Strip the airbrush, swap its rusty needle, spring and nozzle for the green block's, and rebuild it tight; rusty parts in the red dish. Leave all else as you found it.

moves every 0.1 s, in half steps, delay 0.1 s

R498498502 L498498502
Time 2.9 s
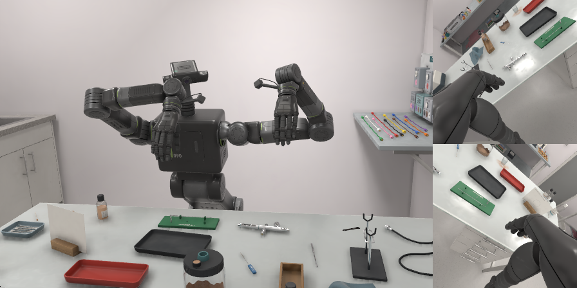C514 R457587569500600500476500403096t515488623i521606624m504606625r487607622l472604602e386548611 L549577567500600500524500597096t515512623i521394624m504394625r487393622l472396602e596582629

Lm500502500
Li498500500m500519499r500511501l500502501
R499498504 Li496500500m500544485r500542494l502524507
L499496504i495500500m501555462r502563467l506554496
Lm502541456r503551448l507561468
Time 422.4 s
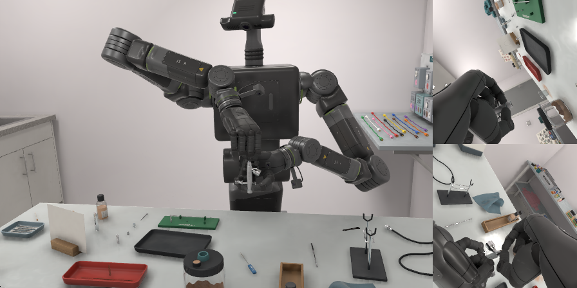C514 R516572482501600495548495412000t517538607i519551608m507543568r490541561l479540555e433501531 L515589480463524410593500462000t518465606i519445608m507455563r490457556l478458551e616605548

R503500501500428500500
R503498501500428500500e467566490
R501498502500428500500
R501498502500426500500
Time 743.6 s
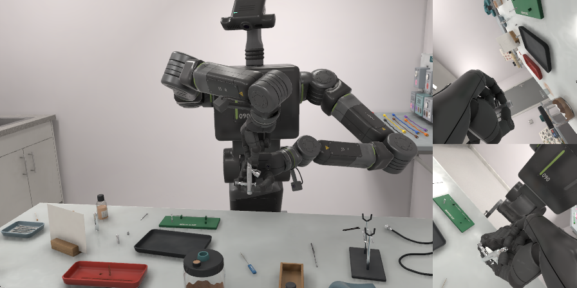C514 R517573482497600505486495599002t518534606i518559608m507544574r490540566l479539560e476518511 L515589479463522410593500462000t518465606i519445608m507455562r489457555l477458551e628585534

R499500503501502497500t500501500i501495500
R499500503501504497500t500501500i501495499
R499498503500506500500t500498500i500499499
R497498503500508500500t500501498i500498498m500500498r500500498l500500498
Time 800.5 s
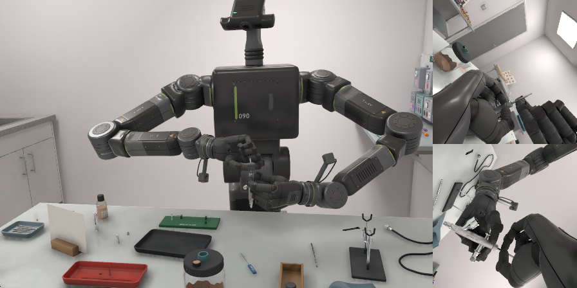C514 R518575481531511405595494530000t519538607i520551608m506544565r490542558l478541552e409570550 L515583483412476540541500591000t518465606i519445608m507455562r489457555l477458551e628567522

hold
hold
hold
R502500504
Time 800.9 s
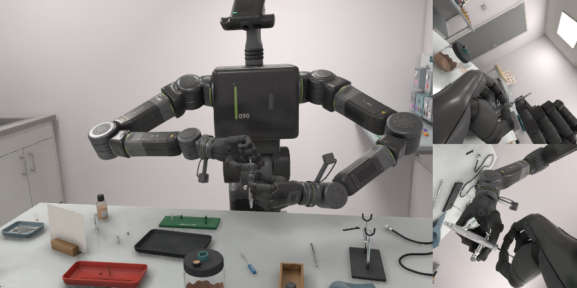C514 R518576481531511405595494530000t519538607i520551608m506544565r490542558l478541552e410570550 L515583483412476540541500591000t518465606i519445608m507455562r489457555l477458551e628567522

hold
R501500502
hold
hold
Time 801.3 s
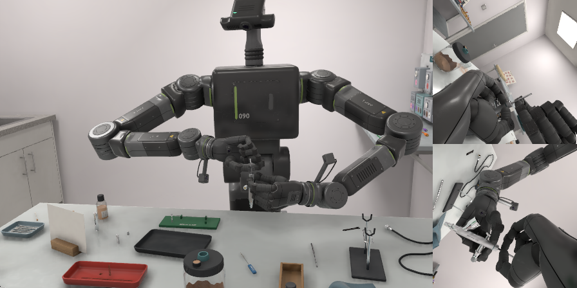C514 R518576481531511405595494530000t519538607i520551608m506544565r490542558l478541552e410570550 L515583483412476540541500591000t518465606i519445608m507455562r489457555l477458551e628567522

hold
R502498504
R502500504
hold
hold
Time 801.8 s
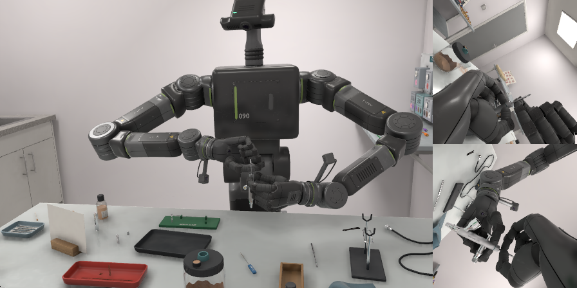C514 R518576481531511405595494530000t519538607i520551608m506544565r490542558l478541552e410571550 L515583483412476540541500591000t518465606i519445608m507455562r489457555l477458551e628567522

hold
R501496502t500502499i500498499
R501494502t499500500i500499500
Rt500499500i500501500
Rt500498500i500502500
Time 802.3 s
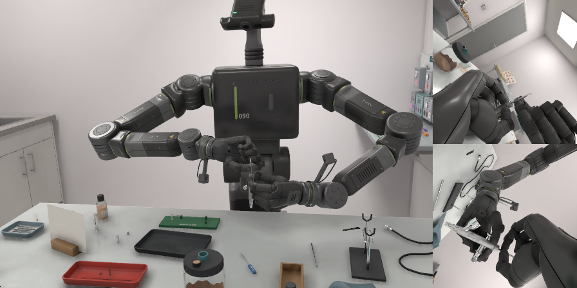C514 R518576481531511405595494530000t519538607i520551608m506544565r490542558l478541552e410570550 L515583483412476540541500591000t518465606i519445608m507455562r489457555l477458551e628567522

Rt500497500i500503500
Rt500493500i499510500m500499504r500500502l500499502
Rt499493500i498510500m500500506r500501504l500500503
Rt499496500m500500506r500498506l500499503
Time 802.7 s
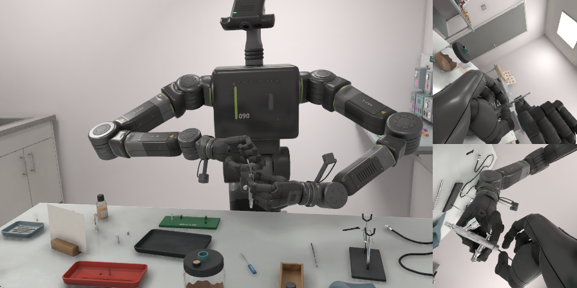C514 R518576481531511405595494530002t519533607i520557608m506543567r490542559l478540553e410570550 L515583483412476540541500591000t518465606i519445608m507455562r489457555l477458551e628567522

Rt499500500m500500505
Rm500500504r500500502l500500502
Rr500500502l500500502
R501496506
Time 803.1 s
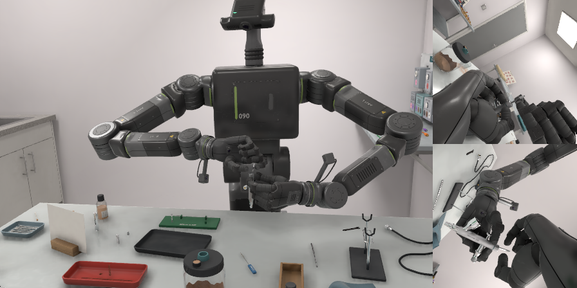C514 R518576481531511405595494530007t518531607i518563608m506544573r490541564l478540556e410570550 L515583483412476540541500591000t518465606i519445608m507455562r489457555l477458551e628567522

R498496510r500499502l501500502
R495496518
R493496525l501500501
R492494527l500499501
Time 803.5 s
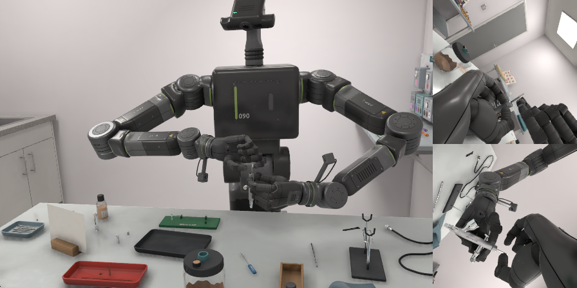C514 R518576483531511405595494530007t517532607i518563608m506544574r490541566l479540559e409570552 L515583483412476540541500591000t518465606i519445608m507455562r489457555l477458551e628567522

R494496522
R498496514
hold
hold
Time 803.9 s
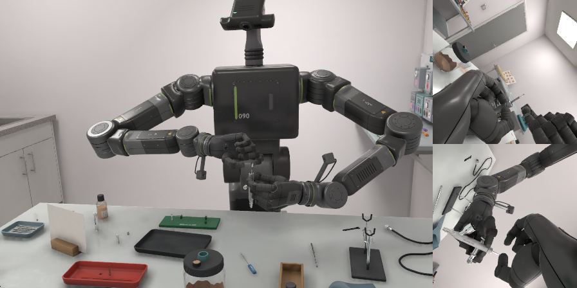C514 R516575487531511405595494530006t517532607i518563608m506544574r490540566l478539559e407570554 L515583483412476540541500591000t518465606i519445608m507455562r489457555l477458551e628567522

hold
R503496501496500500500t500501500i500499500 L501498502497500497500
R504496498491500500500 L503498501494500496500
R506494493487500501500 L504496498490500491500
R507492490486500502500 L505496498489500490500
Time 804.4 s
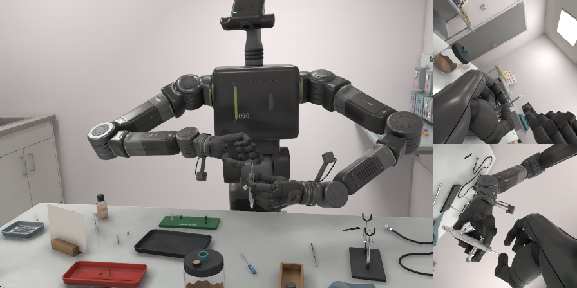C514 R517575486531507405595495530005t518532607i518562608m506544574r490540566l478539559e408571555 L515583483411479540541502591000t518465606i519445608m507455562r489457555l477458551e628567522

R507492490486500504500 L505496498489500490500
R506496493490500502500 L504498500492500492500
R504496498
hold
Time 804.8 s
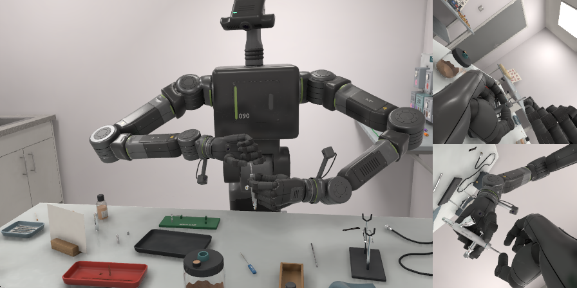C514 R518573484531500405595499531005t518532607i518562608m506544574r490540566l478539559e409574554 L516583482410487542541505591000t518465606i519445608m507455562r489457555l477458551e629564522

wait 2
R503498501498500501500 L501498502
R503498497
R504498494
R503496492
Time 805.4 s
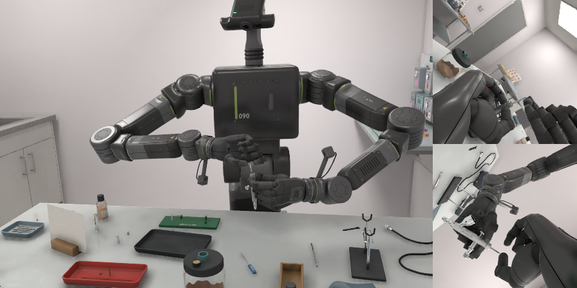C514 R518573484531499405595500531005t518532607i518562608m506544574r490540566l478539559e410574554 L516583482410487542541505591000t518465606i519445608m507455562r489457555l477458551e629563522

R504496489499498498500
R504498489
R503498492
R503498497
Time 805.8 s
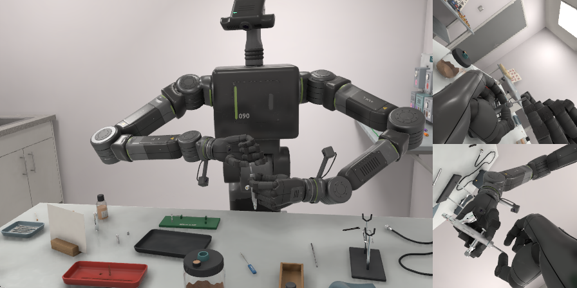C514 R519573481531499405595499531005t518532607i518562608m506544574r490540566l478539559e411574552 L516583482410487542541505591000t518465606i519445608m507455562r489457555l477458551e629563522

hold
hold
hold
Rt500504500i500494500
hold
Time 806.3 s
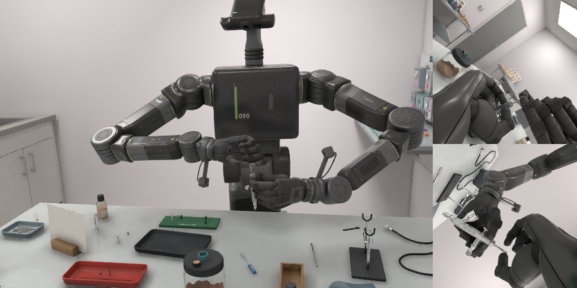C514 R519573480532499405595499532005t518532607i518562608m506544574r490540566l478539559e411574552 L515583482410487542541505591000t518465606i519445608m507455562r489457555l477458551e629564522

Ri501494500
Ri501494499
Rt500502500i501494499
Ri500496499
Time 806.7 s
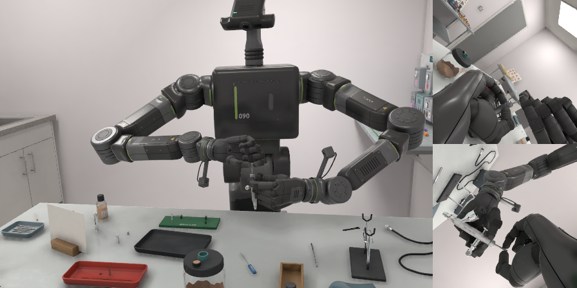C514 R519573480531499405595499532000t518536607i519555608m506544574r490540566l478539559e411574552 L516583482410487542541505591000t518465606i519445608m507455562r489457555l477458551e629563522

Rt500498499i500500499
Rt500501498i500498498m500500499r500500499
Rt501504497i501496497m500500497r500500497l501500497
Rt501505497i501494497
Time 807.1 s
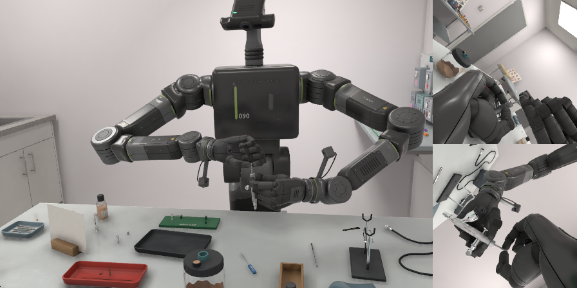C514 R519573480531499405595499532000t518536606i519552607m506544574r490540566l478539559e411574552 L516583482410487542541505591000t518465606i519445608m507455562r489457555l477458551e629563522

Ri501495498m500500497r500500497
Rt500505498i501495498m500500497r500500497l501501497
Rt500504499i501497499m500500497
Rt500503500i500498500m500500497r500500497
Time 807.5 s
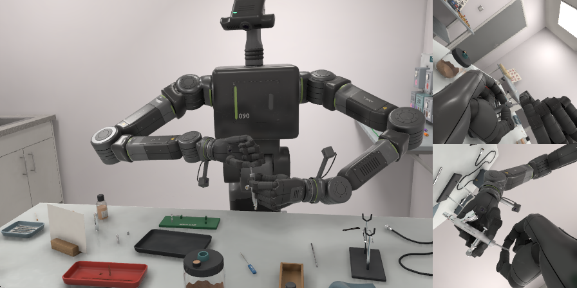C514 R519573480531499405595499531000t518538605i520549606m507544570r490540562l479539556e411574552 L515583482410487542541505591000t518465606i519445608m507455562r489457555l477458551e629564522

Rt500502500m500500497r500501497l500501498
Rr500501498
Rt500503499
Rl500500501
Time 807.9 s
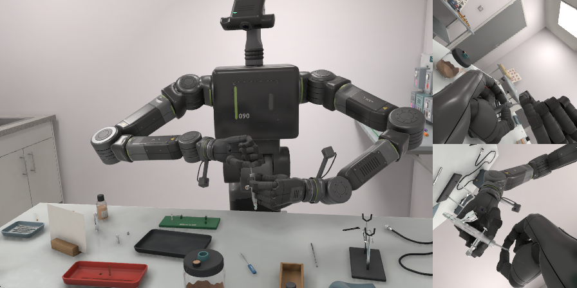C514 R519573480532499405595499532000t518538606i520549607m507544566r490541559l479541553e411574552 L515583482410487542541505591000t518465606i519445608m507455562r489457555l477458551e629564522

Rm500500501r500501501
Ri500497498
hold
hold
hold
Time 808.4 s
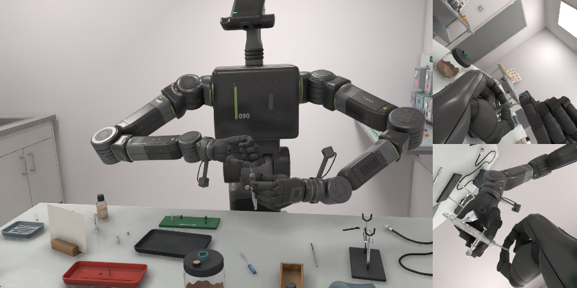C514 R519573480532499405595499532000t517539606i520549607m507544567r490542560l479541554e411574552 L515583482410487542541505591000t518465606i519445608m507455562r489457555l477458551e629564522

hold
R502500504
R502502504
Ri501497498
R501500502
R501500502
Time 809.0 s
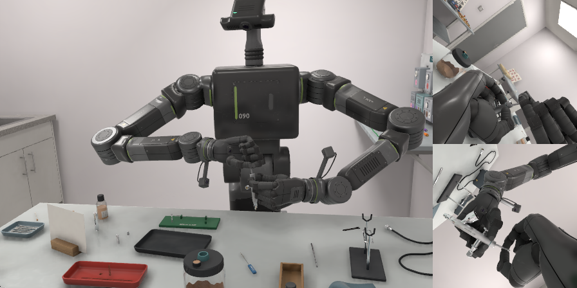C514 R519574480532499405595499532000t517539606i520549607m507544567r490542560l479541554e411575552 L516583482410487542541505591000t518465606i519445608m507455562r489457555l477458551e629564522

hold
hold
hold
Rt500502499i499502500m500500503r500500502l501499502
Rt500499500i499503501m500500505r500500503l500499504
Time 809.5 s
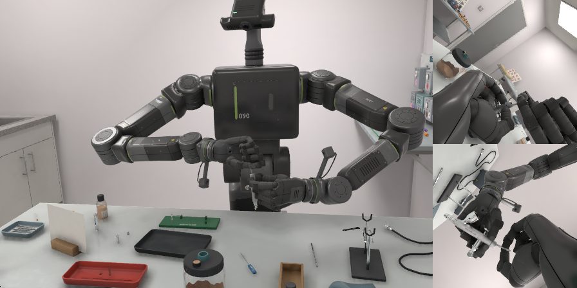C514 R519574480532499405595499532000t517539606i520549607m507544567r490542560l479541554e411575552 L516583482410487542541505591000t518465606i519445608m507455562r489457555l477458551e629564522

Rt500494500i499508501m500500505l500499504
Rt500488500i498513500m500500502r499500502l500499503
Ri498510500m499500502r499500502
Rt500496500i499505500m499500502
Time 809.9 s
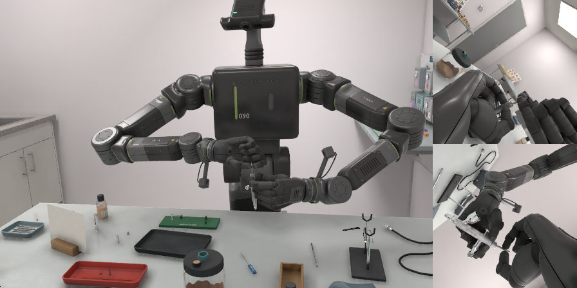C514 R519574480532499405595499532002t517534606i519557608m507544572r490542563l478539558e411575552 L516583482410487542541505591000t518465606i519445608m507455562r489457555l477458551e629563522

Rt500502500l500500501
Rt500504500m500500501r500499501
hold
hold
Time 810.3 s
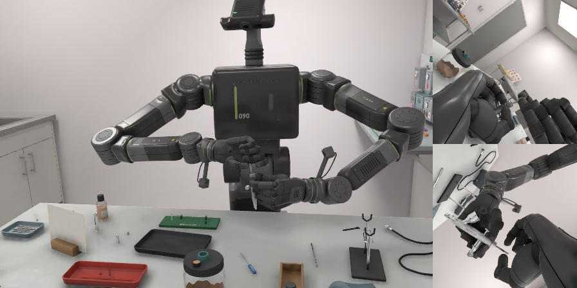C514 R519574480532499405595499532007t517531606i518562608m506544574r490542564l478539559e411575552 L516583482410487542541505591000t518465606i519445608m507455562r489457555l477458551e629563522

Rr500499501
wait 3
R500498504
R500496509
R499494512
R499494512
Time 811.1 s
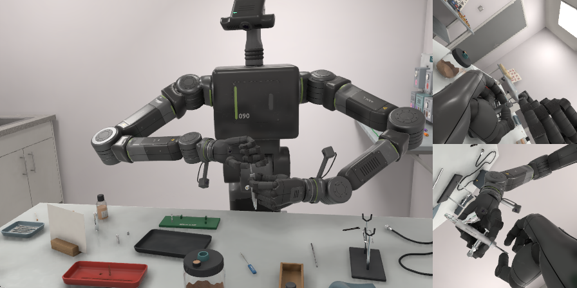C514 R519574481531499405595499531005t517532606i518562608m506544574r490540566l478539560e411575552 L516583482410487542541505591000t518465606i519445608m507455562r489457555l477458551e629563522

R498496510
hold
hold
hold
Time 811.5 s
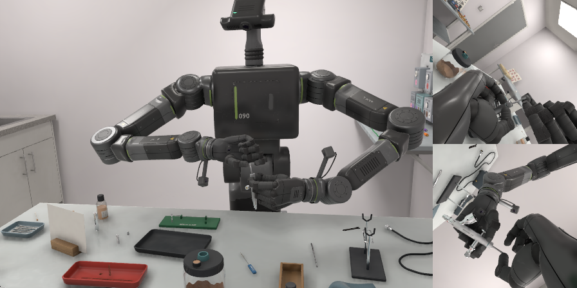C514 R518573482532499405595499532005t517532606i518562608m506544574r490540566l478539560e410575553 L516583482410487542541505591000t518465606i519445608m507455562r489457555l477458551e629563522

R500498500
R499498498
hold
R498496501
R498496501
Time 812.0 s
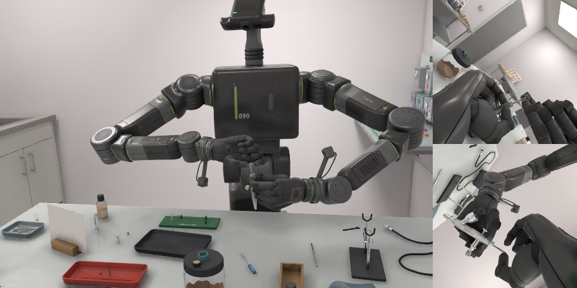C514 R518573481532499405595499532005t517532606i518562608m506544574r490540566l478539560e410575553 L516583482410487542541505591000t518465606i519445608m507455562r489457555l477458551e629563522

hold
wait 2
Rt500504500i500495500
hold
Ri500495500
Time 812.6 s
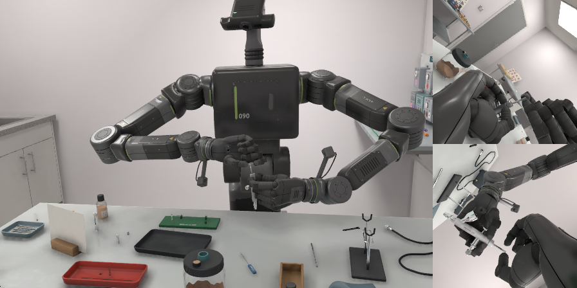C514 R518573481532499405595499532004t517533606i518561608m506544574r490540566l478539560e410574553 L516583482410487542541505591000t518465606i519445608m507455562r489457555l477458551e629563522

Ri501495500
Rt500502500i501495499
Ri501495499
Rt500502500
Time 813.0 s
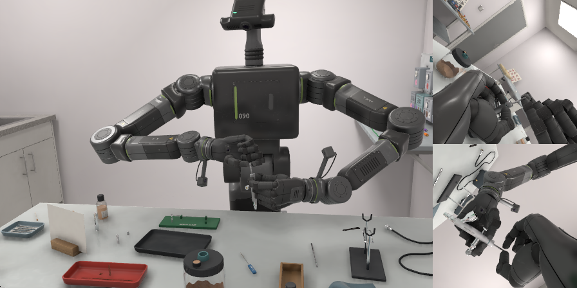C514 R518573481531499405595499531000t517537606i519555608m506544574r490540566l478539560e410574553 L515583482410487542541505591000t518465606i519445608m507455562r489457555l477458551e629563522

Rt500503500i500498500
Rt500504500
Rt500504500
Rt500500499i500498499
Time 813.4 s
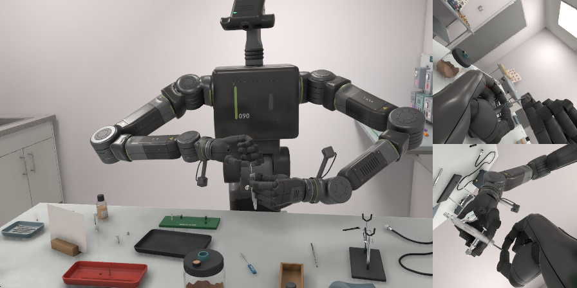C514 R518573481531499405595499532000t517539607i519552608m506544574r490540566l478539560e410574553 L516583482410487542541505591000t518465606i519445608m507455562r489457555l477458551e629563522

Rt501502497i501496497m500500498r500500498l501500498
Rt501503497i501494497m500500497r500500497
Ri501495497m500500497l501501497
Rt501505498m500500497r500500497
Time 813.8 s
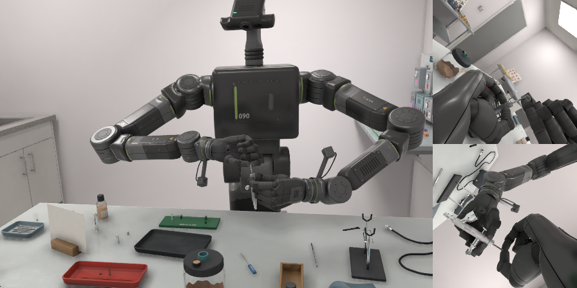C514 R518573481532499405595499532000t517539606i519552608m506544572r490540564l479539558e410574553 L516583482410487542541505591000t518465606i519445608m507455562r489457555l477458551e629563522

Rm500500497r500500497l501501497
Rm500500497
Rm500500497r500500497l500500498
Rm500500497l500500498
